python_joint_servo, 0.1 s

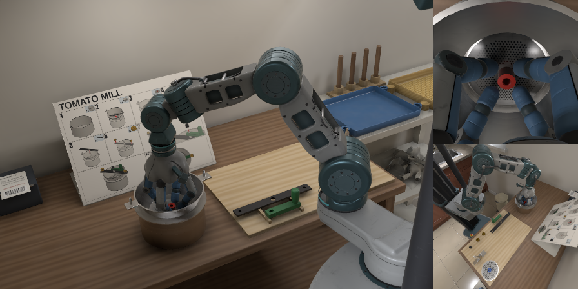R joints 6 -43 26 91 0 62 2, 560 233 81, 0 0 -100, 83 56 0, 31, tips 0 -25 157, 25 0 157, 0 25 157, -25 0 157. Torso joints 553. Camera -303 773 861, 66 -54 -52, -66 -75 -6
arm.servo_j([0.112, -0.754, 0.460, 1.593, 0.000, 1.090, 0.042])
arm.gripper.move(0.031)
arm.move_thumb(0.000, -0.025, 0.157)
arm.move_index(0.025, 0.000, 0.157)
arm.move_middle(0.000, 0.025, 0.157)
arm.move_ring(-0.025, 0.000, 0.157)
torso.move(0.553)

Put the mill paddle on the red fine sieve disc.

arm.servo_j([0.090, -0.726, 0.402, 1.526, 0.000, 1.214, 0.036])
arm.move_index(0.026, 0.000, 0.157)
